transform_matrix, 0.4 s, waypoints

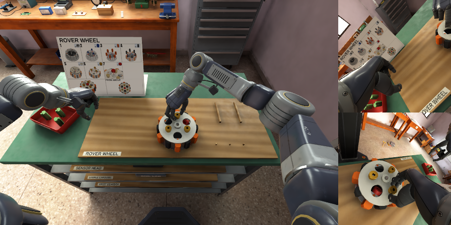R 520 -35 95, 0 -1 -100, -57 82 -1, 26, tips 16 26 124, 24 66 125, 6 68 126, -10 43 56, -22 42 51. L 475 295 173, 0 0 -100, -96 26 0, 23, tips 15 -20 125, 15 -73 126, 7 -44 74, -10 -40 66, -21 -39 60. Base. Head 0 52. Camera 110 1 638, 61 0 -79, 0 -100 0
right matrix: -0.823 -0.568 -0.001 0.520 -0.568 0.823 -0.010 -0.035 0.007 -0.008 -1.000 0.095; gripper: 0.026; thumb: 0.016 0.026 0.124; index: 0.024 0.066 0.125; middle: 0.006 0.068 0.126; ring: -0.010 0.043 0.056; little: -0.022 0.042 0.051
left matrix: -0.264 -0.965 0.000 0.475 -0.965 0.264 0.002 0.295 -0.002 0.000 -1.000 0.173; gripper: 0.023; thumb: 0.015 -0.020 0.125; index: 0.015 -0.073 0.126; middle: 0.007 -0.044 0.074; ring: -0.010 -0.040 0.066; little: -0.021 -0.039 0.060
base: 0.000 0.000 0.000
head: 0.002 0.907

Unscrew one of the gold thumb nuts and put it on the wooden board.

right matrix: -0.973 0.230 0.002 0.518 0.230 0.973 0.001 -0.035 -0.001 0.001 -1.000 0.096; gripper: 0.028; thumb: 0.016 0.025 0.124; index: 0.024 0.068 0.125; ring: -0.010 0.041 0.062; little: -0.021 0.040 0.056
left matrix: -0.263 -0.965 0.001 0.474 -0.965 0.263 0.003 0.295 -0.003 0.000 -1.000 0.174; index: 0.014 -0.073 0.126; middle: 0.006 -0.043 0.074
base: 0.000 0.000 -0.001
head: 0.003 0.907
